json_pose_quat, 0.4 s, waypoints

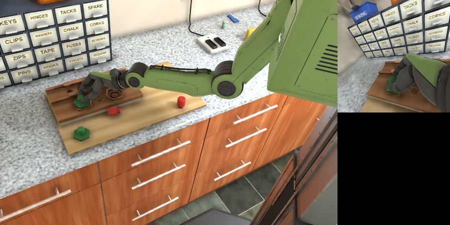R 670 -94 985, 52 56 -64, 74 -67 1, 8, tips 15 30 124, 16 61 125, 7 45 63, -10 43 56. Base. Camera 222 584 1722, 14 -69 -71, -96 -28 8
{"arm": {"position": [0.670, -0.094, 0.985], "rotation": [0.167, -0.827, -0.368, -0.390], "gripper": 0.008, "thumb": [0.015, 0.030, 0.124], "index": [0.016, 0.061, 0.125], "middle": [0.007, 0.045, 0.063], "ring": [-0.010, 0.043, 0.056]}, "base": [0.000, 0.000, 0.000]}

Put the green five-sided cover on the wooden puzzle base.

{"arm": {"position": [0.671, -0.094, 0.979], "rotation": [0.169, -0.827, -0.366, -0.392], "gripper": 0.000, "thumb": [0.016, 0.041, 0.121], "index": [0.017, 0.050, 0.122], "middle": [0.006, 0.044, 0.064], "ring": [-0.010, 0.043, 0.055]}}
